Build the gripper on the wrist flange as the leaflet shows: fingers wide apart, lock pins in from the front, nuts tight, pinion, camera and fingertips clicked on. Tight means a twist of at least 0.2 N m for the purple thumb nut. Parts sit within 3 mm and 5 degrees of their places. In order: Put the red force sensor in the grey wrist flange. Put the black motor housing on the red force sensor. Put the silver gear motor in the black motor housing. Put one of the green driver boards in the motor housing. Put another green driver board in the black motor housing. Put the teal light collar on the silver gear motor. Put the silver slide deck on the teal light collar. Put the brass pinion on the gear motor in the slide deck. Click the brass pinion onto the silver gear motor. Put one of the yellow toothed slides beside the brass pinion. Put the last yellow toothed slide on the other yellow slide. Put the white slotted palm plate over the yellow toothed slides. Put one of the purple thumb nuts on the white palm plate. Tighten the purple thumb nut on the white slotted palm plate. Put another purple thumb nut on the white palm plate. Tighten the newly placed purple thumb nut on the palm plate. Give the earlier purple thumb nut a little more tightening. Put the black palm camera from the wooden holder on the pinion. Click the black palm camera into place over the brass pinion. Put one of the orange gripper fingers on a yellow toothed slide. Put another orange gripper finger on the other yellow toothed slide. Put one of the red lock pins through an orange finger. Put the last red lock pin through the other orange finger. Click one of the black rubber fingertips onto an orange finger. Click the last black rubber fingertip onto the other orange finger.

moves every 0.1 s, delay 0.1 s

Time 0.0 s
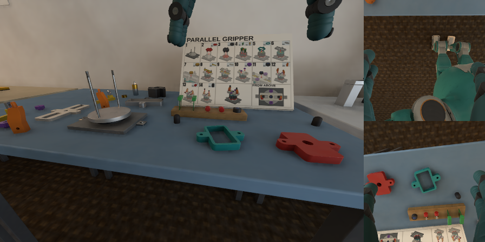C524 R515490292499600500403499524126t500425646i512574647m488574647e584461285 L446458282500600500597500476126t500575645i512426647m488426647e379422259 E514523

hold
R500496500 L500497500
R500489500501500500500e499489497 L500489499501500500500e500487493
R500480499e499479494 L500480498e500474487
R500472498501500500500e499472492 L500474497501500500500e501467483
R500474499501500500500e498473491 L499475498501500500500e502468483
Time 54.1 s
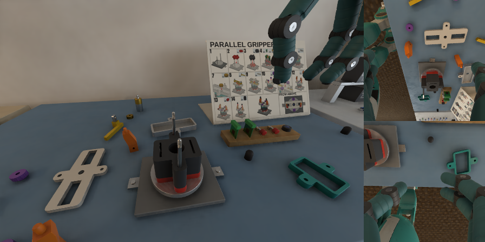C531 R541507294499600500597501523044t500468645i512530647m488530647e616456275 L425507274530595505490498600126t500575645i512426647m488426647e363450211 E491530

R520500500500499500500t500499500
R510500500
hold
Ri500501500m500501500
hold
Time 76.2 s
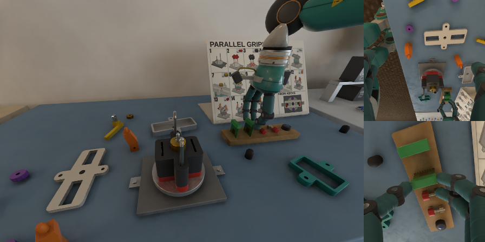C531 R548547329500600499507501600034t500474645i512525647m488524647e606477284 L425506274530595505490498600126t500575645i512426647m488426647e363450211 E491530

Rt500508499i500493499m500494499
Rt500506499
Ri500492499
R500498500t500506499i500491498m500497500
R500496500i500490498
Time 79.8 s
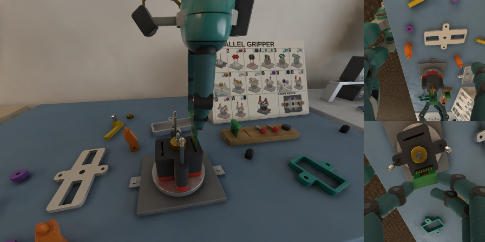C531 R504524295502600503509497600026t500477645i512524647m488516645e578470298 L425506274530595505490498600126t500575645i512426647m488426647e363450211 E491530

R500502500
hold
hold
hold
R500502500
R500503500
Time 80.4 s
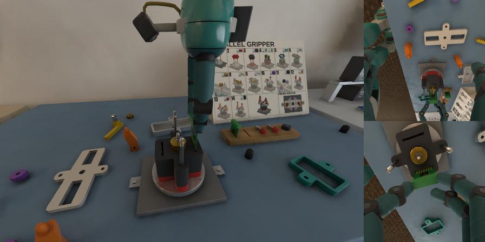C531 R504525295501600503509497600026t500477645i512524647m488516645e578471297 L425506274530595505490498600126t500575645i512426647m488426647e363450211 E491530

R500504500
hold
hold
hold
R500509500
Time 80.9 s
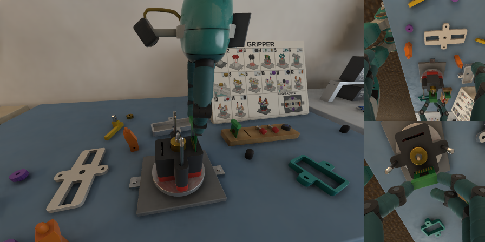C531 R504526295501600503509497600026t500477645i512524647m488516645e578471297 L425506274530595505490498600126t500575645i512426647m488426647e363450211 E491530

R500518500
R501520500
R500517500500500500500
R500514499
R500510500
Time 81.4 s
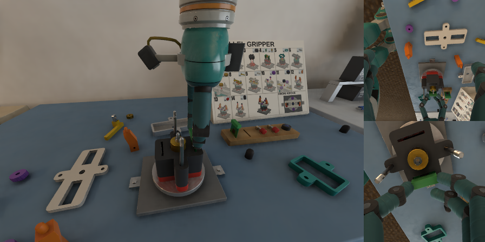C531 R504535295502600502509498600026t500477645i512524647m488516645e578476297 L425506274530595505490498600126t500575645i512426647m488426647e363450211 E491530

R500505500
hold
hold
Rt500503499i500495499
Rt500499500i500499500
Rt500498500i500501500m500502500
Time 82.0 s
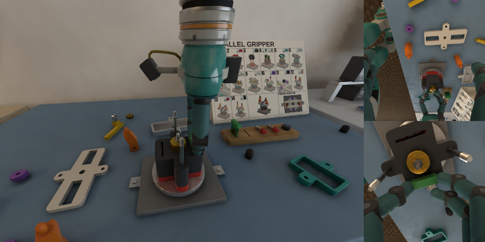C531 R504536295501600502509497600026t500477645i512525647m488516645e578477297 L425506274530595505490498600126t500575645i512426647m488426647e363450211 E491530

Rt500497500i500503500m500503500
Rt500496500i500504500m500505500
Rt500497500
Ri500500499m500507501
Rm500506501
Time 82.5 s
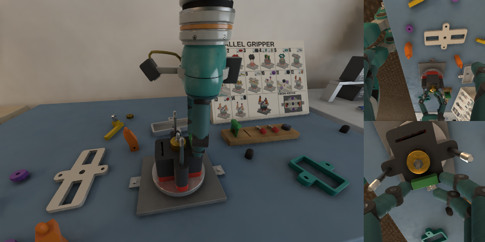C531 R504537295502600502509497600035t500472645i512529647m488520645e578477297 L425506274530595505490498600126t500575645i512426647m488426647e363450211 E491530

R500497500m500505501
R500491500499500500500m500503501
R500483500m500502501
R500476501499500500500
R500472501498500500500
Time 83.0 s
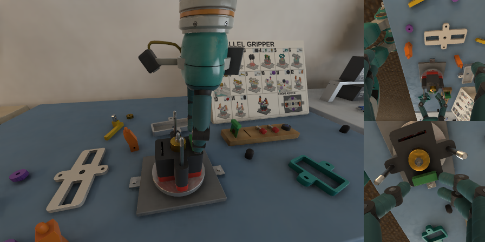C531 R504531295501600501509498600038t500472645i512527646m488526646e578473297 L425506274530595505490498600126t500575645i512426647m488426647e363450211 E491530

R500472501498500501500
R500478500
R500490499499500500500
R500498500
hold
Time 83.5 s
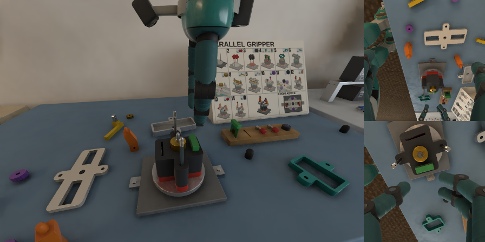C531 R504521295501600499509501600038t500472645i512527646m488527647e578469297 L425506274530595505490498600126t500575645i512426647m488426647e363450211 E491530

hold
R507500507500497500500t500494500i500506500m500506500
R515500516500493500500e515495496
R522500525500491500500
R527501530500488500500
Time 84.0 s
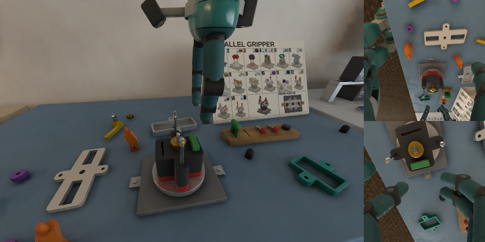C530 R508521300501600499502501600047t500467645i512532646m488531647e584467296 L425506274530595505490498600126t500575645i512426647m488426647e363450211 E491530

R529503532500487500500
R529505532500487500500
R529509531500487500500
R528512530501487500500
R524516526501488500500
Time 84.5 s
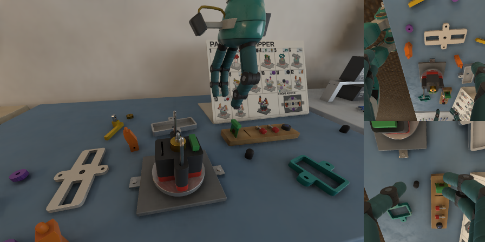C531 R524524317501600498478502598049t500466645i512533646m488533647e595468292 L425506274530595505490497600126t500575645i512426647m488426647e363450211 E491530

R520517522500490500500
R515516516500492500500
R509513511501494500500
R505508505
hold
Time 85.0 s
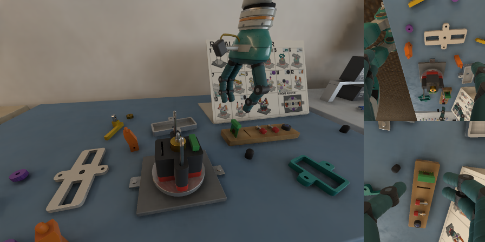C531 R532532326500600498463502593049t500466645i512533646m488533647e597471290 L425506274530595505490498600126t500575645i512426647m488426647e363450211 E491530

hold
hold
R501508501500499500500
R502516501
R503521501500499500500
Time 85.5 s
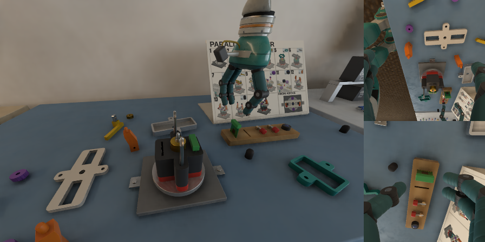C531 R533536327500600499462501593049t500466645i512533646m488533647e597473290 L425506274530595505490498600126t500575645i512426647m488426647e363450211 E491530

R503522501500499500500
R502520501500499500500
R502517500
R501512501
R500509500
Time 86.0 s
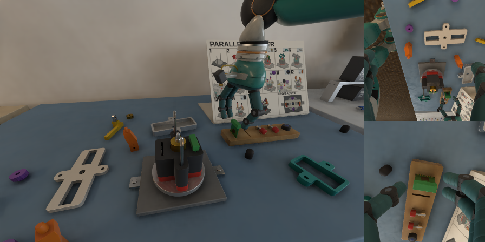C531 R534545327501600499461501592049t500466645i512533646m488533647e597478289 L425506274530595505490498600126t500575645i512426647m488426647e363450211 E491530

hold
hold
Rt500504500i500496500m500496500
Rt500511500i500489500m500488500
Rt500511500i500489500
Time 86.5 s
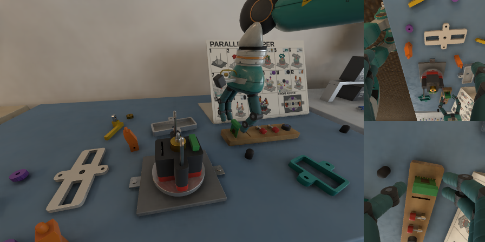C531 R534546327500600499461501592042t500470645i512529646m488529647e597478289 L425506274530595505490498600126t500575645i512426647m488426647e363450211 E491530

Rt500501500i500499500m500498500
Rt500504499i500497500m500497499
Rt500507498i500496499m500494498
Rt500508498i500494499
Rm500493498
